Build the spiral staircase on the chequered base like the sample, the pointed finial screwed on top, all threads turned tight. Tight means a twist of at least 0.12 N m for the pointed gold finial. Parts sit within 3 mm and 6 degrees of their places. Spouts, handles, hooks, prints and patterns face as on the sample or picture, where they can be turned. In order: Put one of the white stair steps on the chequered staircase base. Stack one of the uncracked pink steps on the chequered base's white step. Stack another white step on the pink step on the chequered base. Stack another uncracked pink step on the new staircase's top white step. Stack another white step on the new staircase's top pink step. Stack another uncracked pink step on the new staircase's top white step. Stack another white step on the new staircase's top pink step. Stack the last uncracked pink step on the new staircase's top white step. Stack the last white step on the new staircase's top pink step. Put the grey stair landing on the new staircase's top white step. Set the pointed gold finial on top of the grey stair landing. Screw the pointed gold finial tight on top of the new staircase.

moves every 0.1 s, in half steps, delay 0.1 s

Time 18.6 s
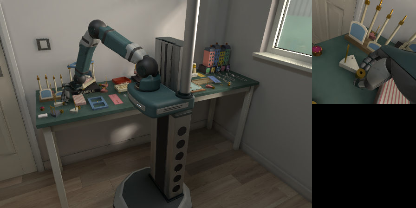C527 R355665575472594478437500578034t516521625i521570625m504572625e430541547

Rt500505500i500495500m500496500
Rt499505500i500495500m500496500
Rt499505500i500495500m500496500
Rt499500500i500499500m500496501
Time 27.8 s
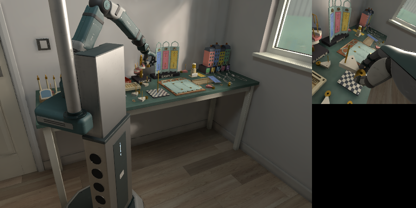C527 R496607618483594531586499551018t515528624i522561625m505562626e441510524

R498498500 B500500489
R498500502
hold
hold
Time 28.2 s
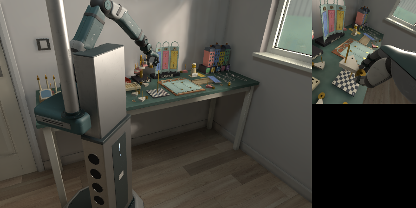C527 R500607616483593531587499549018t515528624i522561625m505562626e442510524

hold
R511506513t500516496i499489496m500495498
R523512529498498498500
R533518544498496496500
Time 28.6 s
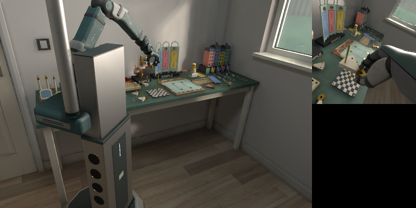C527 R502608618484594531587499549018t515528625i522561625m505562626e443510525

R536518551498494496500
R537518549496494496500t502517495i499489496m500494498
R535518544t502520493i499487495
R528514536500498498500t503522493i498486495m500493497
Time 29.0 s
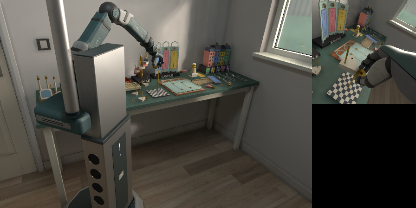C527 R509612629485595528585498552018t514528625i522561625m504562626e449519533

R519510524500498498500t503523492i498485494m500492496
R511504511500498498500t502519494i499487495m500493497
R504500502t502515496i500489496m500495498
hold
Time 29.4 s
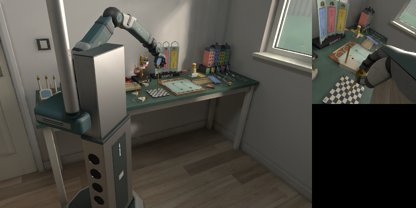C527 R513614634486595528584497553018t515528624i521561625m504562625e452524537

hold
R500506500
R500512500
R500516500
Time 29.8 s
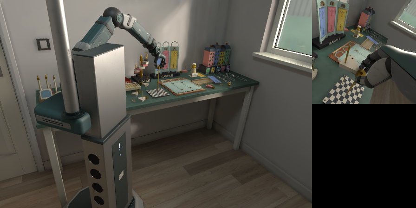C527 R513615634486595528584497553018t515528624i521561625m504562625e452525538

R500516500
R500514500
R500514500
R498518500498500500500
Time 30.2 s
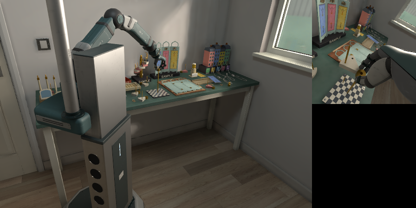C527 R513618634486595528584497553018t515528624i521561625m504562625e453526539

R498522500
R500528500500500500500
R498534500t502518495i499488496m501494498
R498540500t501516495i499489496m501495498
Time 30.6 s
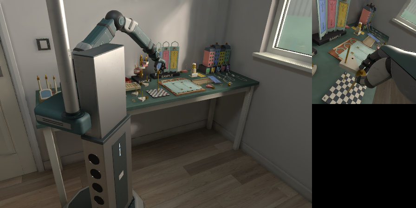C527 R513623634486595527584497554018t515528624i521561625m504562625e454528540

R498546500t502517495
R498548500t502519494i499487495m500494497
R500548500t503521493i499485494m500492497
R500546500t503522493
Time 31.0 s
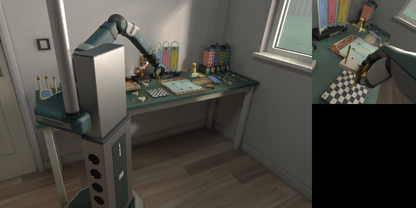C527 R513634634485595527584498554018t514529624i521561625m504562625e456533543

R500540500
R500532500t503519494i499487495m501493498
R498524500t502517495i499488496m501494498
R498520498t502515496i500489496m500495498
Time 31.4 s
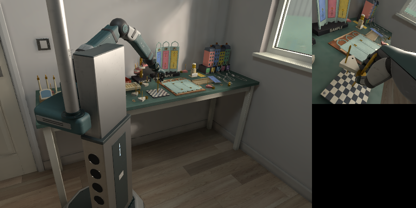C527 R513642634485595527584497554018t514529624i521561625m504562626e458538545

R500516500t502517495i500488496m500494498
R500508500t502519494i500487495m500493497
Rt502517495i499488496m500494498
Rt502515496i499489496
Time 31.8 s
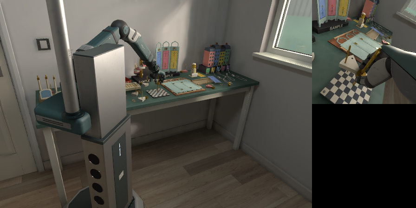C527 R513644634486595527584497554018t514529624i522561625m504562626e459540546

hold
hold
R498500500500502502500
R500500500
